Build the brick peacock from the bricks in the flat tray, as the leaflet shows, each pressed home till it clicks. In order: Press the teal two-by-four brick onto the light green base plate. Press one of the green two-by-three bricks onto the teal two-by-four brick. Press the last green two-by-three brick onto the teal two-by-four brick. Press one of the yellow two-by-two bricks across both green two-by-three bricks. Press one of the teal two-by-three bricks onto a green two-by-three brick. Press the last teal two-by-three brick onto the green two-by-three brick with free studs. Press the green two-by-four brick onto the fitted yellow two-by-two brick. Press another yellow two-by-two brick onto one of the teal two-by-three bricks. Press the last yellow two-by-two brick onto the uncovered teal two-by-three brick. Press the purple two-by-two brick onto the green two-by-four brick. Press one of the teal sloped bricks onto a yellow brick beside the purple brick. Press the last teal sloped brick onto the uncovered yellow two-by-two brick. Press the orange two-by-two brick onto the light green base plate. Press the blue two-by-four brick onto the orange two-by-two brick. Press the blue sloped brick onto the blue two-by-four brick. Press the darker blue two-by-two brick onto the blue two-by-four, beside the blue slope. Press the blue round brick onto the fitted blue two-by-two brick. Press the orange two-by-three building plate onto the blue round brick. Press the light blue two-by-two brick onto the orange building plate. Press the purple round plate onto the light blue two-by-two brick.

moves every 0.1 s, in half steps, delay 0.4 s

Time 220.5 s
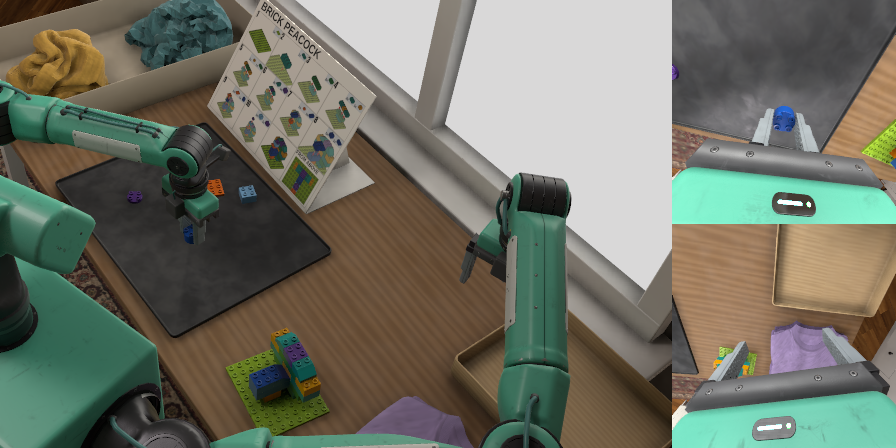C546 R591737443500600501582501442110e577708355 L463784502500600500571500430030e370736525

L550496401500512500500
L552496402499510498500
L551496403499510498500
L550498401499512498500
L551500400499512498500e597490459
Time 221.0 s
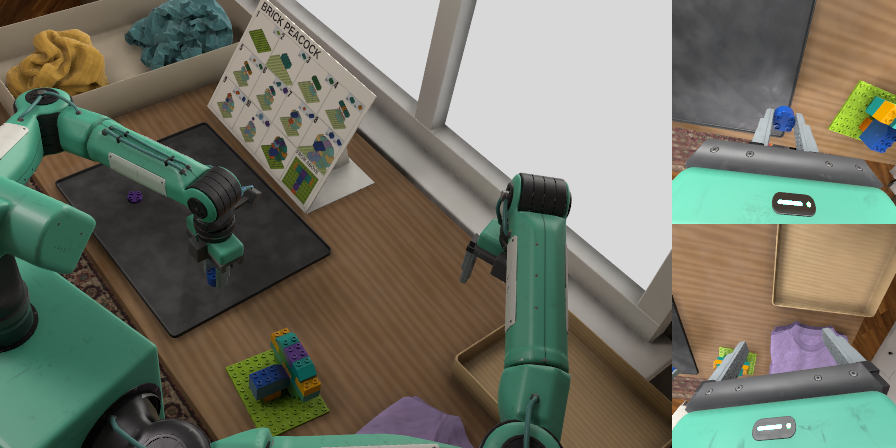C546 R592737443500600501582501442110e577708355 L477781475500600500563500423030e394736523

L551504403500510500500e594492454
L549506404500510500500
L544510412499510498500
L531516436499508498500
L519518462
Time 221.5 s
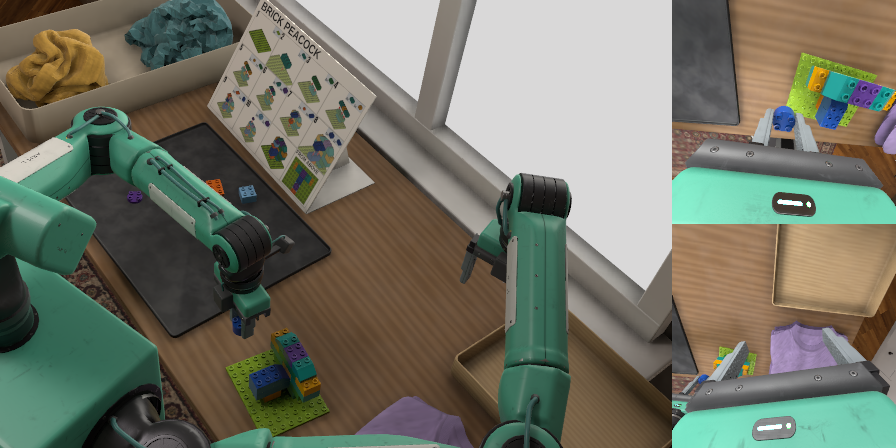C546 R592737443500600501582501442110e577708355 L491781449500600500555500417030e421737514

L508512483
L500506493
hold
hold
hold
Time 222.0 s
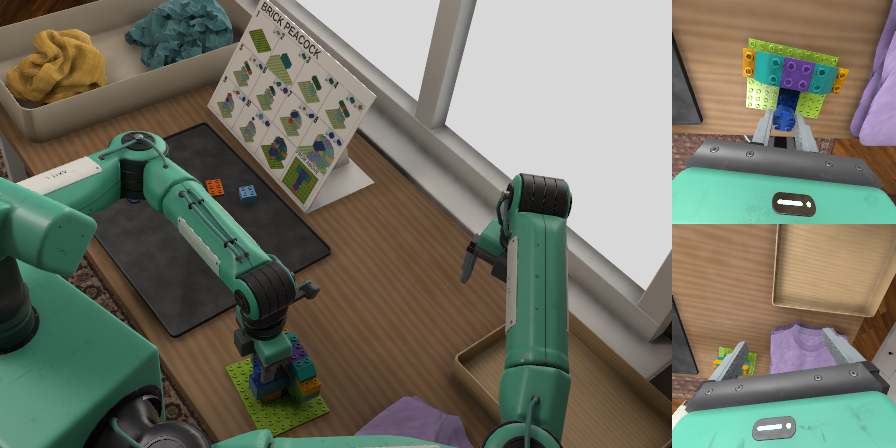C546 R592737443500600501582501442110e577708355 L500784431500600500550500413030e438738502

hold
hold
L497500502
hold
hold
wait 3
